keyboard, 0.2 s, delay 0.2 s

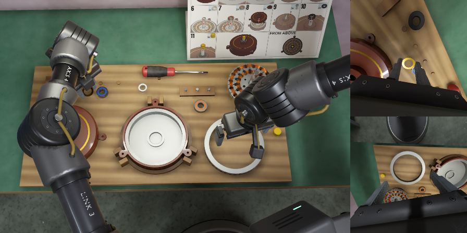R 163 901 308, 0 100 0, -96 0 -28, 110. L -263 1032 494, 0 100 0, 73 0 69, 33. Base. Camera 1088, 0 93 37, 100 0 0

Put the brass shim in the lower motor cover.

L> d39 r8 s27 x5
